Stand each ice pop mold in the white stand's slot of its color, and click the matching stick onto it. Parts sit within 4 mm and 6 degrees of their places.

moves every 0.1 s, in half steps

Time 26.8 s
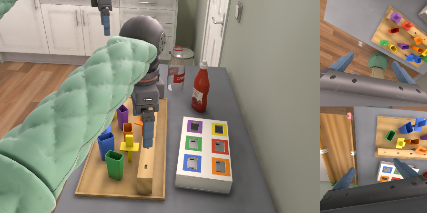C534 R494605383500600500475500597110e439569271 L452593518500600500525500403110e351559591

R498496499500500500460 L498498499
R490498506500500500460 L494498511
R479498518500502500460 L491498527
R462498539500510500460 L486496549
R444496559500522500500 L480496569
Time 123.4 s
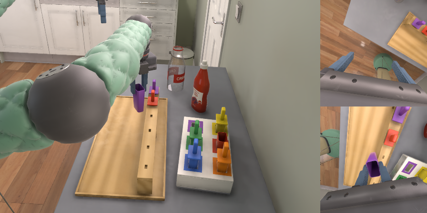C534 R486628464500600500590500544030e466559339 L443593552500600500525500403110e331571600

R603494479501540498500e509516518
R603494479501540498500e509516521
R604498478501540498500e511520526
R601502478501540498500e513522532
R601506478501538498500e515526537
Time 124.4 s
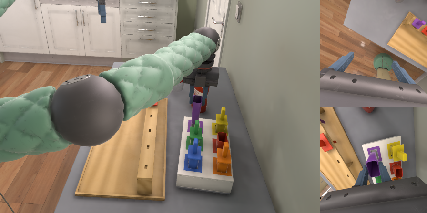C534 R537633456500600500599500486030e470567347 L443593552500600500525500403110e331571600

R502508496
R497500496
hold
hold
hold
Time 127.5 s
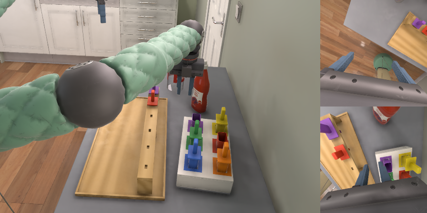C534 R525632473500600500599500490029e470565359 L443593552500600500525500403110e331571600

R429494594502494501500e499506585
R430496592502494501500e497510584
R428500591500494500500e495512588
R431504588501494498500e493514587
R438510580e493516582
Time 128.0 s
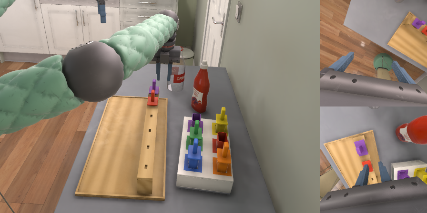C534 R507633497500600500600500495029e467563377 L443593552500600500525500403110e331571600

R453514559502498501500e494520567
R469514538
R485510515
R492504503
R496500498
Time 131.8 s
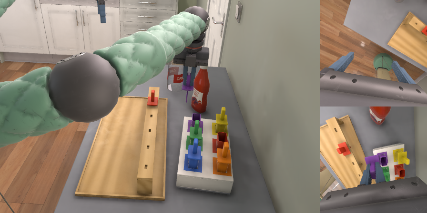C534 R529621468500600501599500488012e468561354 L443593552500600500525500403110e331571600

R544514433
R526516459
R510510480
R502504492
R499498497500502500500
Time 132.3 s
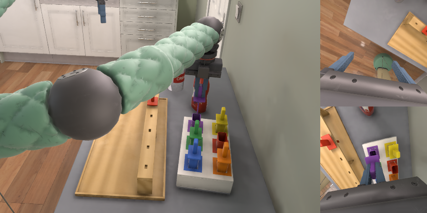C534 R538625456500600500599500487012e469564348 L443593552500600500525500403110e331571600

hold
hold
R497498496
R497500496
R496510498
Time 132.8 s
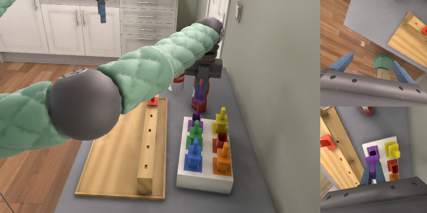C534 R538626456500600500599500486012e469565348 L443593552500600500525500403110e331571600

R496524498
R497550496501498498500
R499568497e515540515
R499572497e516542517
R499556497e513536518
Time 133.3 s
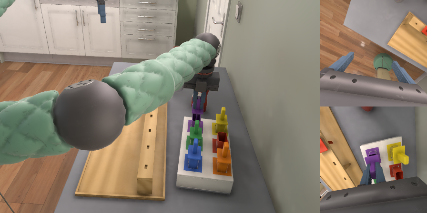C534 R538637456500600500599500487012e471570348 L443593552500600500525500403110e331571600

R497538496e511530517
R497528496
R497524496
R497526496
R499532497
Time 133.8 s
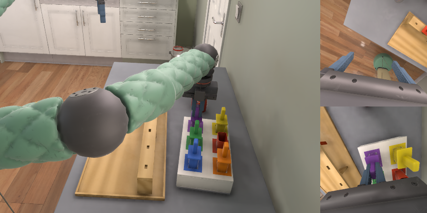C534 R538646456501600500599499487012e472573347 L443593552500600500525500403110e331571600

R499540497
R499542497
R499540497
R499532497
R499522497
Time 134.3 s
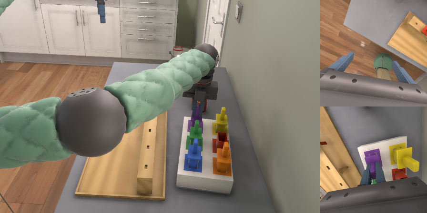C534 R538646456500600500599500486012e473574348 L443593552500600500525500403110e332571600

R497502496500500500500
R497482496
R497470496
R495462497
hold
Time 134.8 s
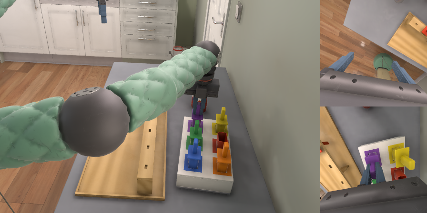C534 R538643456499600500599501486012e472572347 L444593552500600500525500403110e331571600

R495486497
hold
hold
hold
hold
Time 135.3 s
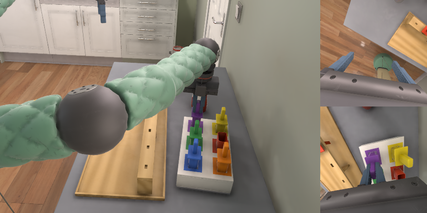C534 R538641456500600500599500487012e472572347 L443593552500600500525500403110e331571600

hold
hold
hold
hold
R499508497
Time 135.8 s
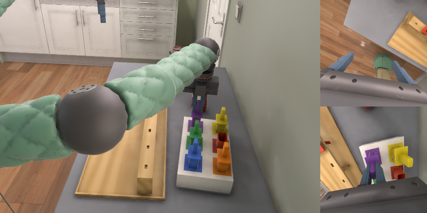C534 R538641456500600500599500487012e472571347 L443593552500600500525500403110e331571600

R499520497
R499524497
R499516497
R499506497e504514518
R497500496e503508520
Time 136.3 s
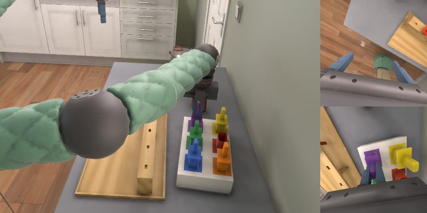C534 R538646456500600500599500487012e472573347 L443593552500600500525500403110e331571600

hold
hold
R499500497502500501513
hold
hold
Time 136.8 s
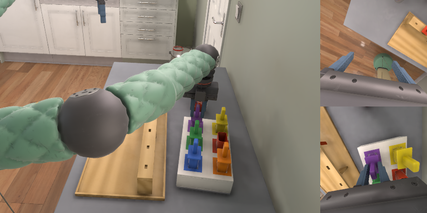C534 R538646456500600501599500487025e472573347 L443593552500600500525500403110e331571600

hold
R496494498
R496484498
R499468497
R499446497
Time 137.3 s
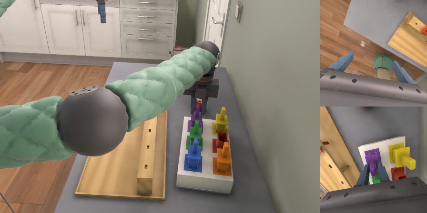C534 R538642456500600501599500486025e472572347 L443593552500600500525500403110e331571600

R496434500
R485438508
R470456518
R447472538498498499500
R428482552498494499504e497486541
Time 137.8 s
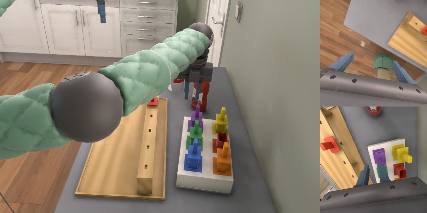C534 R530631462500600500599500488025e470566349 L443593552500600500525500403110e331571600

R416488562500492500500e498488546
R411492566500492500500e499492549
R411498566500492500500e500498552
R413502563502492501500e502502553
R417510560501494503500
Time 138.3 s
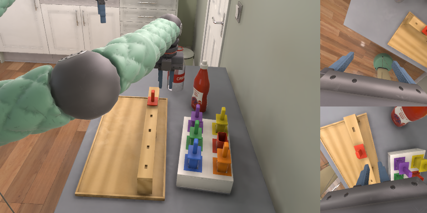C534 R508631479500600500600500495028e468561357 L443593552500600500525500403110e331571600

R428516551500496500500
R449524537
R469522520
R486516506
R496506498
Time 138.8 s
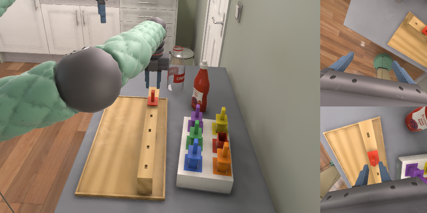C534 R499636486500600500600500496029e468562363 L443593552500600500525500403110e331571600

hold
hold
hold
R496510498
R498526499
R499546497
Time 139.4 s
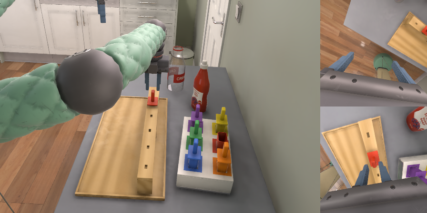C534 R499639486500600500600500496029e469563363 L443593552500600500525500403110e331571600

R500556496
R497550496e510532516
R496532498502500501480e507524517
R496512498
R497504496500500500500
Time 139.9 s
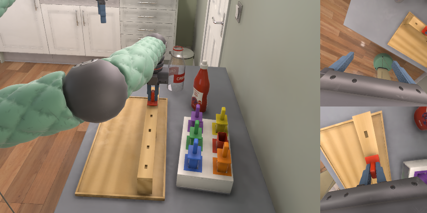C534 R499650486500600500600500496013e470568364 L443593552500600500525500403110e331571600

hold
R499500497
R499500497500500500496
hold
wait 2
R499484497
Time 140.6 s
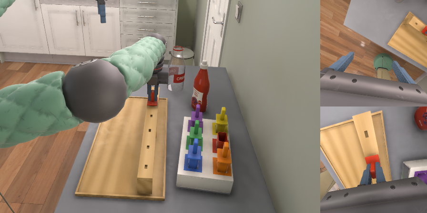C534 R499650486500600500600500496012e470568364 L443593552500600500525500403110e331571600

R499464497
R499430497
R497404496
R497384496
R497384496e484460514
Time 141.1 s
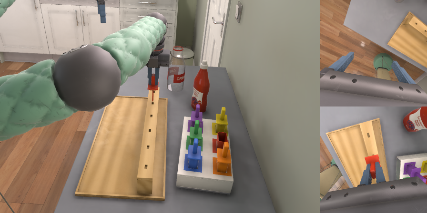C534 R499629486500600500600500496012e468560363 L443593552500600500525500403110e331571600

R499400497
R504422493
R523450474
R546464452
R566478430500502500500
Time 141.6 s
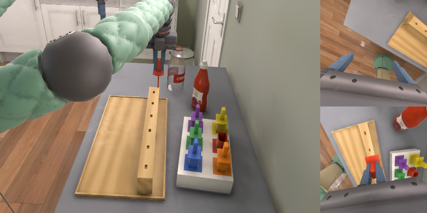C534 R505614480500600500600500496012e465554359 L443593552500600500525500403110e331571600

R577486418500504500500e506516467
R579492413500506500500
R580492415500506500500
R579496417
R581498414498504499500
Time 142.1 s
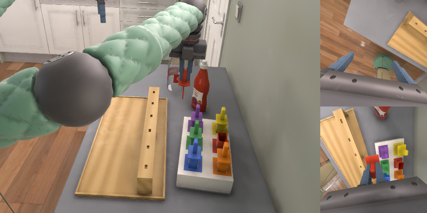C534 R527613459499600500600501492012e466557347 L443593552500600500525500403110e331571600

R581500414499506497500e509524482
R581500414501506498500e509524487
R578506415501506498500e513528493
R578514415e513534496
R572530422500504500500e517540502
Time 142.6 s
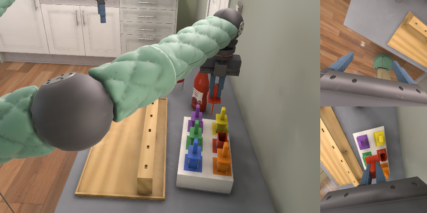C534 R548615438500600500599500487012e467562339 L443593552500600500525500403110e331571600

R562542433
R541546456
R519540476
R505522491
R498510495
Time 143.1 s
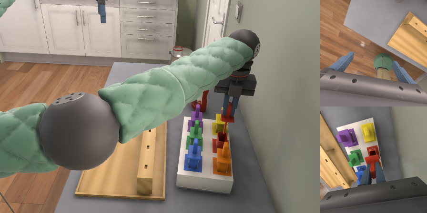C534 R557625430500600500599500486012e469568336 L443593552500600500525500403110e331571600

R496502498
hold
hold
hold
R498508499
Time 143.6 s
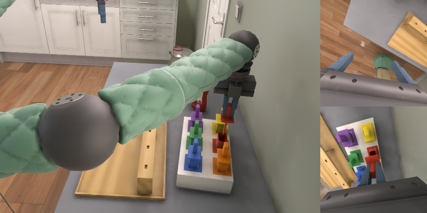C534 R556626430500600500599500486012e469569336 L443593552500600500525500403110e331571600

R496524498
R496550498
R497568496
R499568497
R500554496e513534518
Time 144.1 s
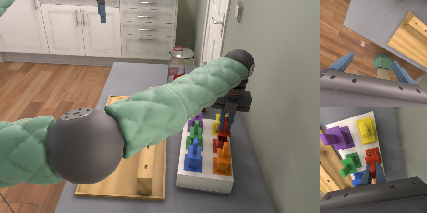C534 R556639430500600500599500486012e471575335 L443593552500600500525500403110e331571600

R497536496e510524519
R496526498
R496524498
R497526496
R499532497
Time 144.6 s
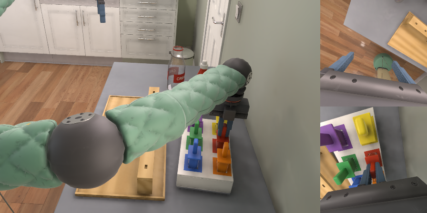C534 R556645430500600500599500486012e472577335 L443592552500600500525500403110e331571600

R499540497
R499542497
R499540497
R499534497
R499522497
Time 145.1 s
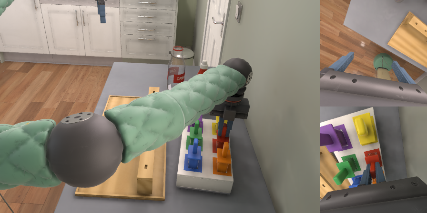C534 R556645430500600500599500486012e472578336 L443593552500600500525500403110e332571600

R497502496
R497482496
R497470496
R495462497
R495472497
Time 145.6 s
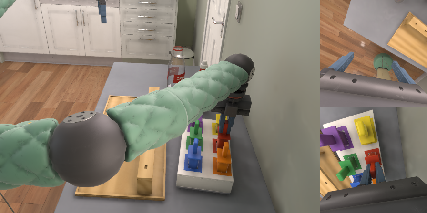C534 R557641430500600500599501486012e472576335 L443593552500600500525500403110e331571600

R495486497
hold
hold
hold
hold
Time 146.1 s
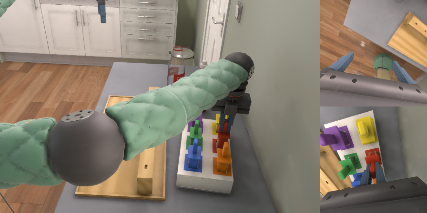C534 R556641430500600500599500486012e471575335 L443593552500600500525500403110e331571600

hold
hold
hold
hold
R499508497
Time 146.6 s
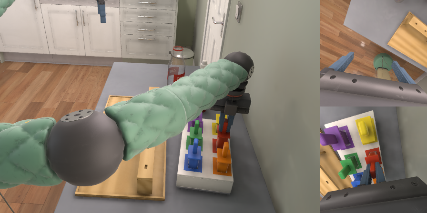C534 R556641430500600500599500486012e471575335 L443593552500600500525500403110e331571600

R499518497
R499524497498502499500
R499518497
R496508498500500500500
hold
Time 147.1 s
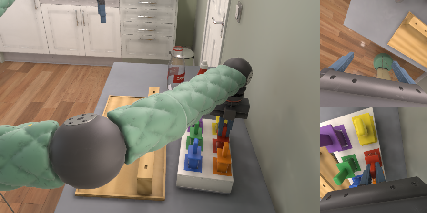C534 R556645430500600500599500486012e472577335 L443593552500600500525500403110e331571600

hold
hold
R499500497500500500513
hold
hold
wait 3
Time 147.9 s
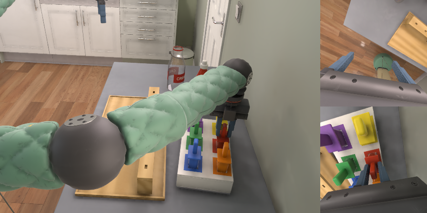C534 R556646430500600500599500486025e472578335 L443593552500600500525500403110e331571600

R499494497e504504522
R496482498
R496464498
R497438496
R497414496
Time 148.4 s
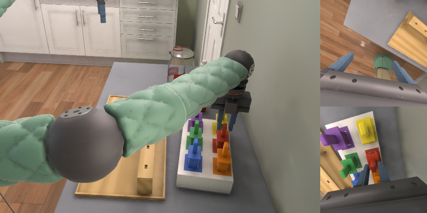C534 R556637430500600500599500486025e471574335 L443593552500600500525500403110e331571600

R487396495
R472394492
R453400487e482456491
R433414481
R413432477
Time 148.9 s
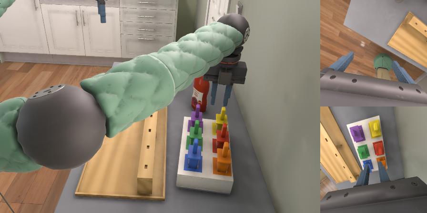C534 R545613428500600500599500486025e466562329 L443593552500600500525500403110e331571600

R403452474500500500540
R402470476500500500540e478480452
R407482479499500502540e479486458
R428492483501500503540e488496471
R452496488501500503529
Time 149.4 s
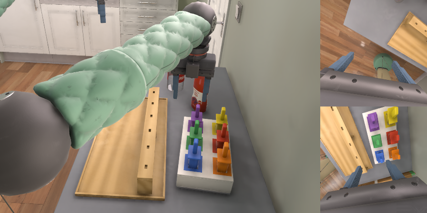C534 R524607422500600500599500486079e458555314 L443593552500600500525500403110e331571600

R477500492
hold
hold
hold
hold
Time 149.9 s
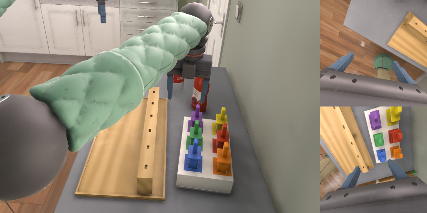C534 R522608422500600500599500486080e458555312 L443593552500600500525500403110e331571600

hold
hold
hold
hold
hold
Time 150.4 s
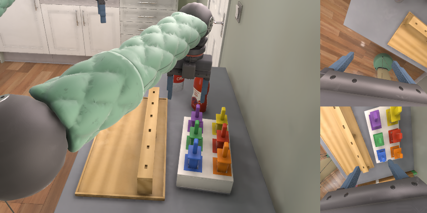C534 R522608422500600500599500486080e458555312 L443593552500600500525500403110e331571600

done
